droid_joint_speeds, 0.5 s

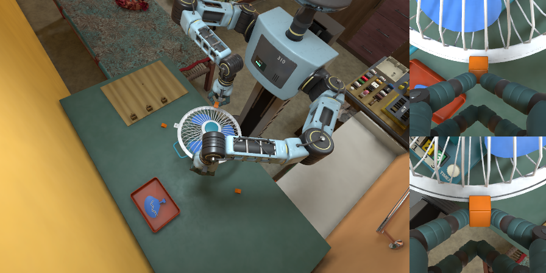R joints 103 29 -96 125 98 -86 145, 328 -51 228, 2 -5 -100, 64 -76 5, 12, tips 19 -12 130, 19 16 130, -19 4 130, -19 -5 130. L joints 96 29 -93 69 95 -89 -10, 584 167 238, 3 -3 -100, -65 76 -4, 2, tips 18 10 129, 19 -9 129, -19 -5 128, -19 5 128. Torso joints 717. Base. Camera 776 299 971, -34 -28 -89, -79 60 11

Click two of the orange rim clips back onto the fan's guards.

[-0.04, 0.00, -0.04, 0.00, -0.06, 0.03, 0.00, 1.00, 0.000, 0.000, 0.000, 0.000, 0.000, 0.000, 0.000, 0.000, 0.000, 0.000, 0.000, 0.000, -0.03, -0.01, -0.01, -0.03, -0.01, 0.03, -0.01, 1.00, 0.000, 0.000, 0.000, 0.000, 0.000, 0.000, 0.000, 0.000, 0.000, 0.000, 0.000, 0.000, -0.001, 0.000, 0.000, 0.000]
